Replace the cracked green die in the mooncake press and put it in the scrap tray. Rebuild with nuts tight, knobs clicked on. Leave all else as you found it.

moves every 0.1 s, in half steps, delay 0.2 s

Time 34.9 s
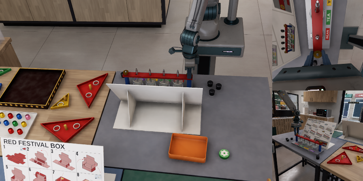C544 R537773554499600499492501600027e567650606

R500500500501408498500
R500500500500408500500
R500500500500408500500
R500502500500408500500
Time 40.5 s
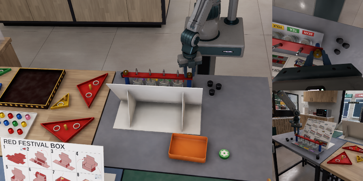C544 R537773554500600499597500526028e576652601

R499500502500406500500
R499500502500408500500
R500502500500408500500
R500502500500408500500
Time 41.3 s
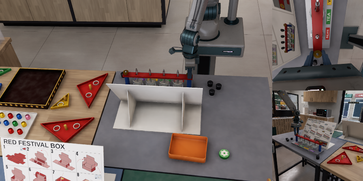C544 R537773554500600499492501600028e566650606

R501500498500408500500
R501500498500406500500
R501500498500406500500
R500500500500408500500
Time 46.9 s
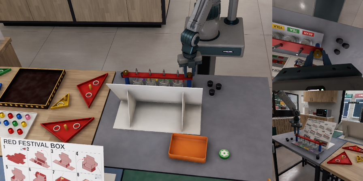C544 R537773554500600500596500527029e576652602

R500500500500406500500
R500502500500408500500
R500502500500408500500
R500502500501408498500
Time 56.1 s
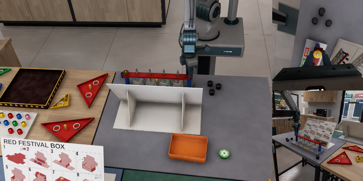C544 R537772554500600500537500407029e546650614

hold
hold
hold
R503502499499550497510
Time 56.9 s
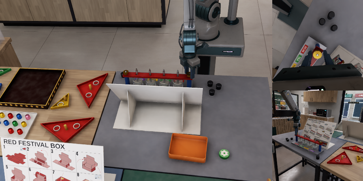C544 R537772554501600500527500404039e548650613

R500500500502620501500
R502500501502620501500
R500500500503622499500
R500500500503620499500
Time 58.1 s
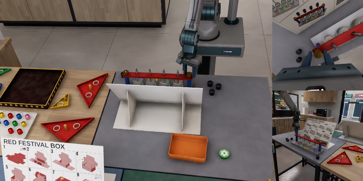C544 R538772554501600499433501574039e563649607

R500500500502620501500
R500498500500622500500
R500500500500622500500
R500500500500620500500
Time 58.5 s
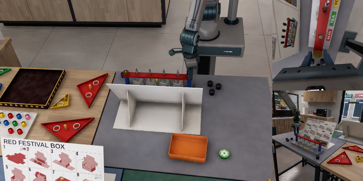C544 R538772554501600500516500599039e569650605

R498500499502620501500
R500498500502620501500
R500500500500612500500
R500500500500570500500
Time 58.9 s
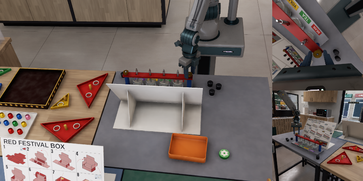C544 R538772554501600500588499548039e575651602

R499500502500526500500
hold
hold
R500500500500492500461
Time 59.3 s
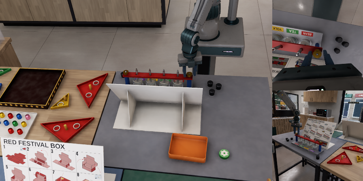C544 R538772554501600499600499507039e577652601

R500500500500460500500
R500500500500426500500
R502500501500410500500
R503500499500408500500
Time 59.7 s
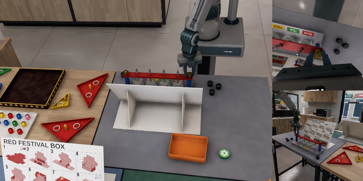C544 R537772554501600500596499527028e575651602

R500500500500408500500
R500500500498406499500
R500500500498406499500
R501500498498408499500
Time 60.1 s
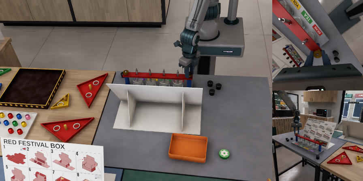C544 R537772554500600500558500582027e570650604

R501502498498408499500
R501502498498408499500
R501502498498408499500
R500500500498408499500
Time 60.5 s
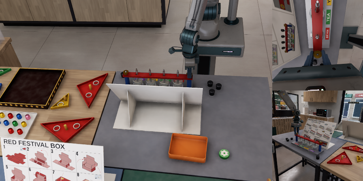C544 R537772554500600500492500600027e566650606

R500500500500408500500
R500500500500408500500
R502500501500408500500
R502500501498406499500
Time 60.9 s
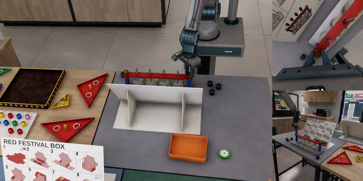C544 R537772554500600500431500572027e562649608

R503500499498406499500
R501500498498408499500
R501500498498408499500
R501500498498408499500
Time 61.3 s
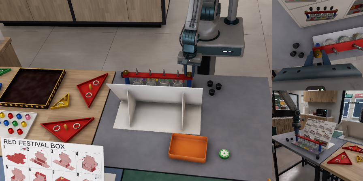C544 R537772554500600499401500511027e558649609

R501500498498408499500
R503500499498408499500
R503500499498408499500
R502500501498406499500
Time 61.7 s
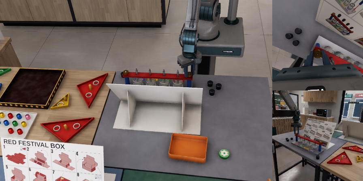C544 R537772554500600499416499446027e555649611

R502500501498406499500
R502500501498408499500
R500500500498408499500
R500500500498408499500
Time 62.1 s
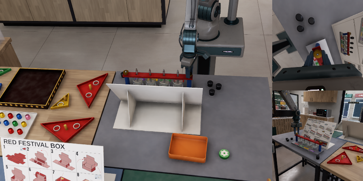C544 R537772554500600499470499405027e551649612

R500500500498408499500
R500500500497408501500
R500500500499410502500
R500500500500438500500
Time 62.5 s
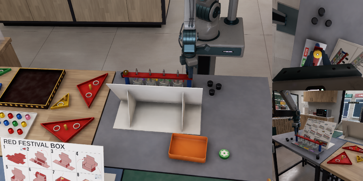C544 R537772554500600499538499407027e546650614

hold
hold
R502500501500500500500
hold
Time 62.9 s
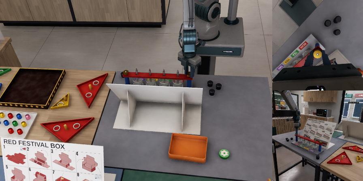C544 R537772554500600499568499427027e544650615

R500496500
R500494500502500501500
R500494500
hold
R500498500
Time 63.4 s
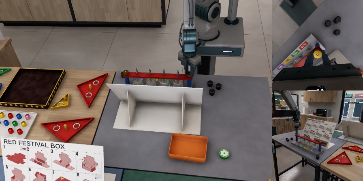C544 R537771554500600500568500427027e544650615

hold
hold
R500486500500504500500
R500470500500508500500
R499472488502526501500
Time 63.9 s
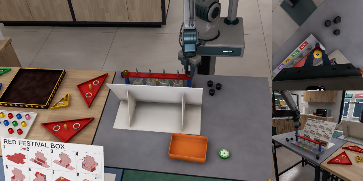C544 R537770554500600499567500426027e545650616

R495486473502548501500
R492500465501570498500
R494508466500586500500
R495516464500594500500
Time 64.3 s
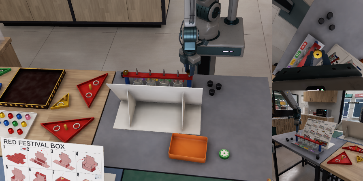C544 R536766549500600500539500408027e547650614

R493524459501596503500
R492532461502596501500
R494536466500596500500
R495542473499596502500
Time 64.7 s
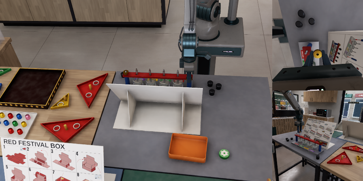C544 R535771541500600500470500405027e548654604

R496546480499596502500
R498550486499596502500
R498552490500596500500
R498552495500596500500
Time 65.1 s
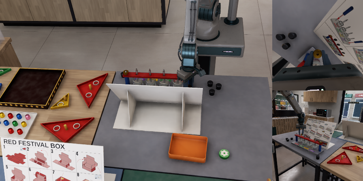C544 R534781536500600500415500448027e550659594

R499554497500594500500
R500552500499570502500
R499546502499540502500
R499536502500518500500
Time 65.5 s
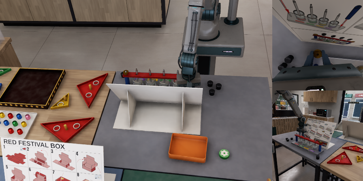C544 R534793535500600500400500509027e554665585

R499524502
R500512500
R500504500
hold
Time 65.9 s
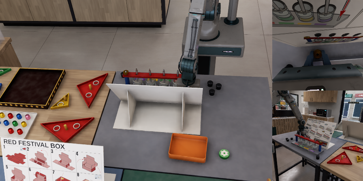C544 R534798536500600499402500517027e554668582

hold
R500500500
hold
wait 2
R500500500500500500519
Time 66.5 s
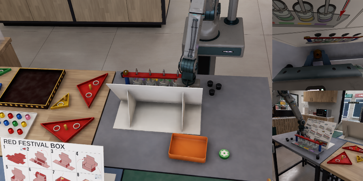C544 R534798536500600500401500517027e554668582

hold
hold
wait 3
R500476500500512500500
R497448501500526500500
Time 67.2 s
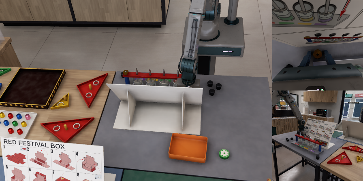C544 R534798536500600500401500517046e554668582

R489420504500548500500
R479404508500566500500
R464400514500574500500
R450408521500574500500
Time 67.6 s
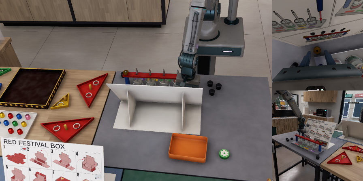C544 R532785536500600500409500542046e559660590

R440422524500576500500
R434436526500578500500
R433448528502586501500
R431456529502594501500
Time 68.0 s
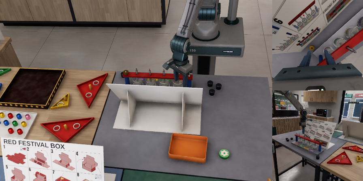C544 R521767541500600499446501584046e561654599

R423464532500598500500
R412466536500598500500
R406470539500594500500
R403474540500590500500
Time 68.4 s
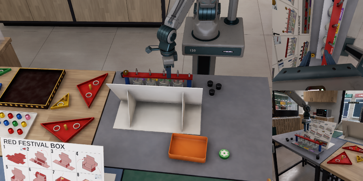C544 R505758548500600500514500599046e559654599

R404478538500590500500
R406484539499594502500
R415490535501598503500
R425494533502598501500
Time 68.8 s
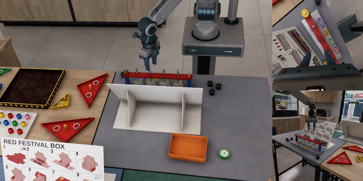C544 R485752556500600500574500568046e553658596

R428502530500592500500
R425512531499584502500
R425534531499578502500
R431556529499572502500
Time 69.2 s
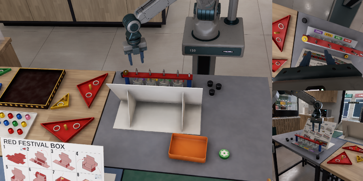C544 R468752563500600500600500504046e545665589

R453562520500560500500
R478552509500546500500
R494528504499526502500
hold
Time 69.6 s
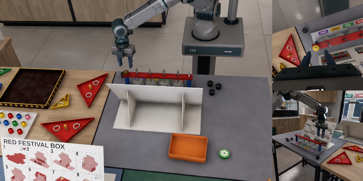C544 R456763568501600500590499455046e537675583

R502500501
hold
hold
hold
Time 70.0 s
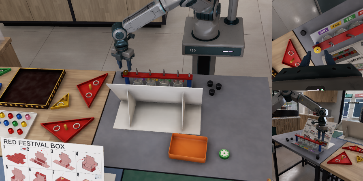C544 R456765569500600500586500449046e537675582

R502518501
R502536501
R501540503
R499530502
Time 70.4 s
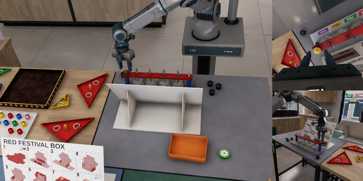C544 R456769569500600499586500449046e536676582

R500516500
hold
hold
hold
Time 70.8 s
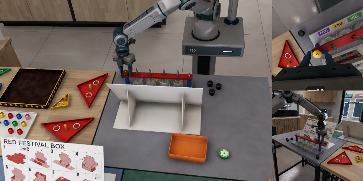C544 R456773569500600500586500449046e535678581

R500500500502480501460
R502500501502442501460
R499500502501416498460
R499500502499408497500
R500500500500408500500
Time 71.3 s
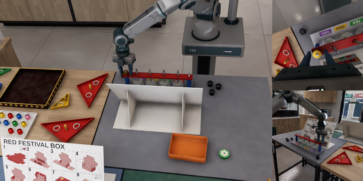C544 R456773569500600500597501475046e534676583

R503500499500408500490
R503500499501408498490
R503500499501408498490
R502500501501406498500
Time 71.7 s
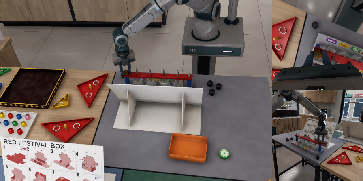C544 R456773569499600500591500542029e530673589

R502500501501406498500
R502500501500408500500
R502500501500408500500
R500502500498408499500
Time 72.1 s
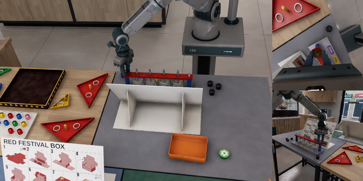C544 R455773569499600500543501590029e527670595

R500502500499408497500
R502502501501408498500
R500502500500408500500
R502502501500408500500
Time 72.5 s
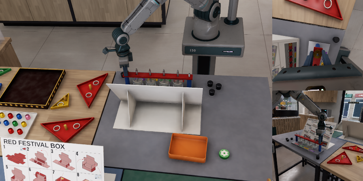C544 R455773569499600499476501597029e524668600

R500500500500408500500
R500500500501408498500
R500500500499408497500
R502502501498408499500
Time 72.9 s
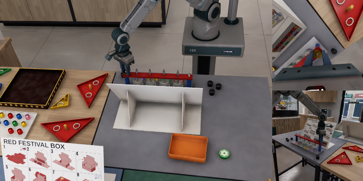C544 R455773569499600499420500560029e520668606

R502502501498408499500
R502502501498408499500
R502502501500408500500
R502502501500406500500
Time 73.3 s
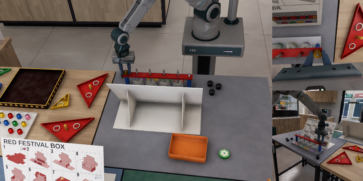C544 R455773569500600499400500495028e516667611

R500500500501406498500
R500500500501408498500
R500500500500408500500
R500502500498408499500
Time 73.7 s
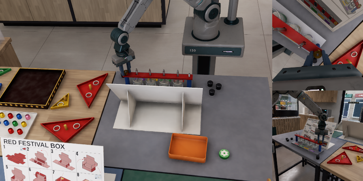C544 R455773569501600500426500432028e513668616

R500502500498408499500
R500502500500408500500
R500500500500422500500
R500500500500458500500
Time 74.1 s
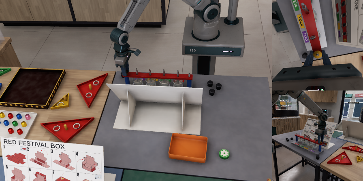C544 R455772569501600500486500401028e509669620

hold
R500502500500498500500
hold
hold
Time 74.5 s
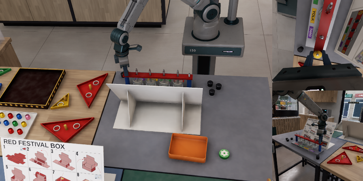C544 R455772569500600501513501401028e508670622

R500502500500550500510
R502502501500600500500
R503500499500620500500
R501498498502622501500
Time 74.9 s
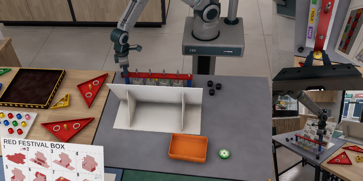C544 R455773569501600501489501401038e510669619

R501500498502622501500
R501500498502620501500
R502498501502620501500
R500498500502620501500
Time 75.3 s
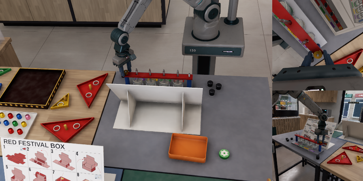C544 R456773569501600500415500447038e515668613

R500500500502620501500
R500500500500620500500
R499500502500620500500
R499500502502620501500
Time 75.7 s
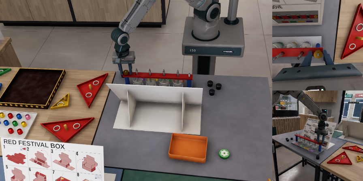C544 R456773569500600500405500533038e519668606

R500500500503620499500
R501500498500620500500
R500500500502620501500
R500500500502622501500
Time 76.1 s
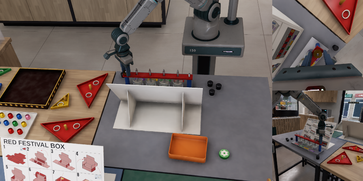C544 R456773569501600500466500594038e524669600

R500500500502620501500
R500498500500620500500
R500498500500620500500
R500500500502620501500
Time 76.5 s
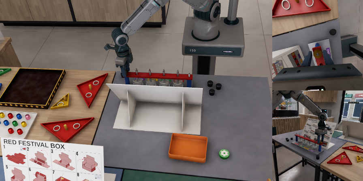C544 R456773569501600500553500585038e528671593

R500500500502620501500
R500500500501620503500
R500500500501620503500
R500500500500612500500
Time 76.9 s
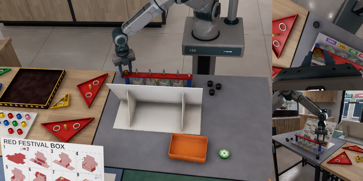C544 R456773569501600500599499512038e532675586

R500500500500572500500
hold
hold
hold
